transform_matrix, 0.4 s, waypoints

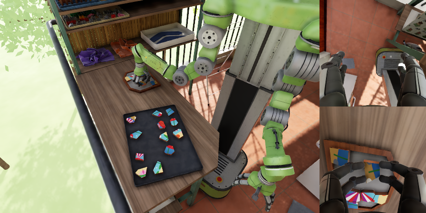R 202 -601 43, 1 1 -100, 99 -11 1, 29, tips 18 -24 130, 18 21 130, -18 22 131, -18 -23 131. L 396 290 39, 0 0 -100, 0 -100 0, 126, tips 18 74 147, 18 -74 147, -18 -74 147, -18 74 147. Base. Camera 875 202 872, -51 -48 -72, -68 73 -1
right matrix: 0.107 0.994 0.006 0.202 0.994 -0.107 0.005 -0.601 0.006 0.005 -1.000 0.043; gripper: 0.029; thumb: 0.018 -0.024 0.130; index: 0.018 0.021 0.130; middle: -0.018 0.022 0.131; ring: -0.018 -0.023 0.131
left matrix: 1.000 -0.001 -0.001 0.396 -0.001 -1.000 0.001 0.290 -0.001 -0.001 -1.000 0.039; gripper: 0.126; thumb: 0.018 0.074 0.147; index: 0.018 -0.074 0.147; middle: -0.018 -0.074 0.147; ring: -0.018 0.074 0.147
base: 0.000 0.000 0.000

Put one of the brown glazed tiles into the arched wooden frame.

right matrix: 0.288 0.958 -0.003 0.115 0.958 -0.288 0.004 -0.611 0.003 -0.004 -1.000 0.037; gripper: 0.014; thumb: 0.018 -0.017 0.127; index: 0.018 0.009 0.124; middle: -0.018 0.009 0.125; ring: -0.018 -0.009 0.125
left matrix: 1.000 -0.001 0.000 0.396 -0.001 -1.000 0.001 0.290 0.000 -0.001 -1.000 0.039
